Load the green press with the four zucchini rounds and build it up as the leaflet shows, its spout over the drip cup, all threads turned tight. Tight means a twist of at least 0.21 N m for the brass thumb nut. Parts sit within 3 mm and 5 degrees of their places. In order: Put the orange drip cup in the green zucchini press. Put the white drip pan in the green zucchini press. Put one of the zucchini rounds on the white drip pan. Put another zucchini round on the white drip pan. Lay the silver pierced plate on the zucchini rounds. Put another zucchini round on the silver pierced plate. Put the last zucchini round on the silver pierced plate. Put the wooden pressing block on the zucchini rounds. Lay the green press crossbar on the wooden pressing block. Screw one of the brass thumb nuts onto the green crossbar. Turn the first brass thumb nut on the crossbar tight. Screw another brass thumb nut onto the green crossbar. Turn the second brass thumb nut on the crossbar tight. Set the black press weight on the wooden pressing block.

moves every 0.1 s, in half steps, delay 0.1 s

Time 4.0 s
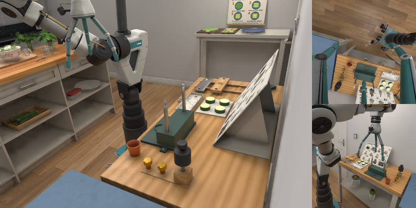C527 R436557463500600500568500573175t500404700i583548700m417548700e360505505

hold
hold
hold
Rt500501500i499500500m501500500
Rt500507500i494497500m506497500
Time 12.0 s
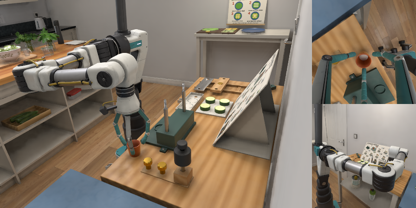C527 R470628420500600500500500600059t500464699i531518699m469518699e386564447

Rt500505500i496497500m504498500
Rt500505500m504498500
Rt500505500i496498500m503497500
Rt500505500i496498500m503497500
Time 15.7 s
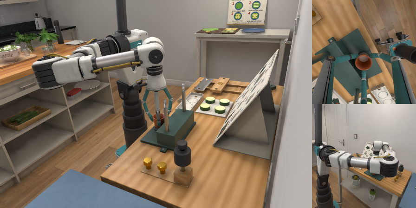C527 R494625455500600500500500600042t500473699i523513699m475514699e407560440

R500500503
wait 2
R502502504t500503500
R503508505
R503512505
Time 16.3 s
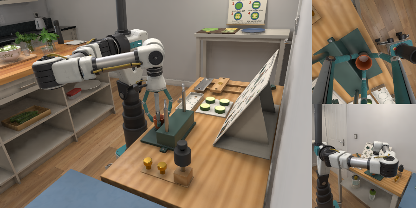C527 R494625455500600500500500600042t500473699i523513699m475514699e407560440

R503514505
hold
hold
hold
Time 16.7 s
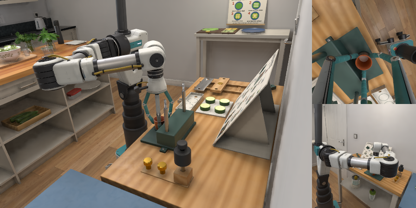C527 R494628456500600500500500600042t500473700i523513699m475514699e407561440

Rm503497499
Rt500501500i499500500m501499500
Rt500499500i501500500m499500500
Rt500498500i501501500m499501500
R500490503t500498500i502501500m498501500
R500476503t500497500i503502500m498501500
R500450503t500494500i505503500m495503500
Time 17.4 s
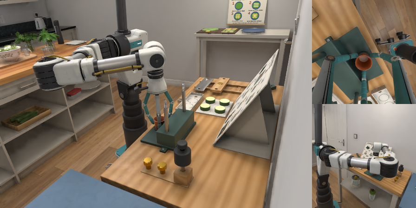C527 R494628456500600500500500600045t500471700i524514699m474515699e407561440

R501430508500498500500t500489500i509506500m491506500
R504420530500488500500t500486499i513508500m487508500
R510424556500476500500t500484499i515509500m485509500
R516452588499462502500t500484500i516509500m484509500
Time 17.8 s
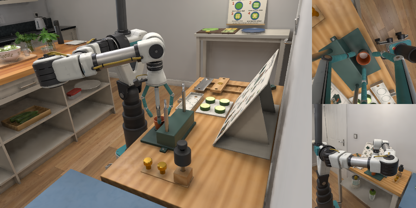C527 R495619457500600500498500600068t500459700i534519699m465521699e408558440

R523478607499454502500t500483500i516509500m484509500e552478495
R528504617499450502500m490505500
R535514618500450500500t500494500
R542518616502450501500
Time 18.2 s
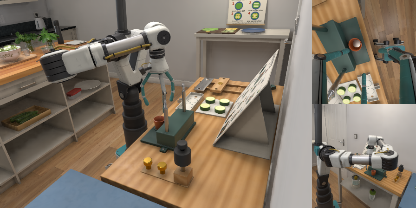C527 R498613472500600499475501597111t500438699i553531699m446531699e417554439

R551520613503450500500
R560518608503450500500
R567520603501450498500e613498513
R575518597500450500500
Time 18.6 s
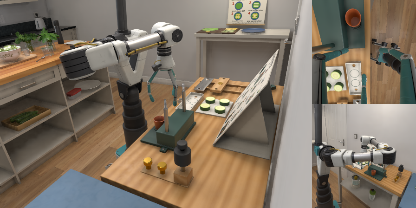C527 R504616488500600499452500588113t500437699i555531699m445531699e435553440

R580518591500450500500
R585518585500450500500
R585518579501452498500
R576514565501458498500
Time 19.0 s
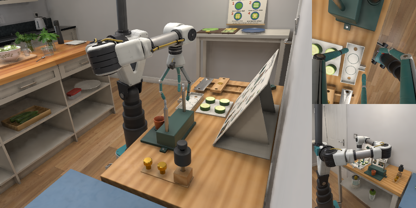C527 R519620505499600500427500568113t500437699i555531699m445531699e456553444

R560510552501468498500
R539506534500480497500
R523502520500488497500
hold
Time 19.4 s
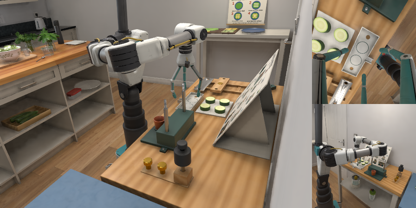C527 R530622514499600500414499552113t500437699i555531699m445531699e470554449

hold
hold
hold
R500514503
R499530502
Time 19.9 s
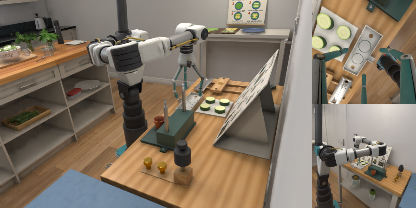C527 R531622515500600500413500549113t500437699i555531699m445531699e471554450

R499548502
R499554502
R500548503500498500500
R500536503
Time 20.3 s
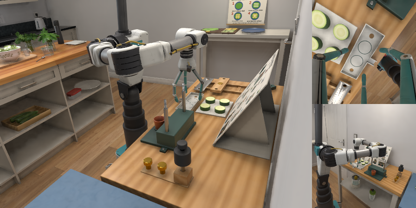C527 R531629514500600500413500549113t500437699i555531699m445531699e471558449

R500520503
hold
hold
hold
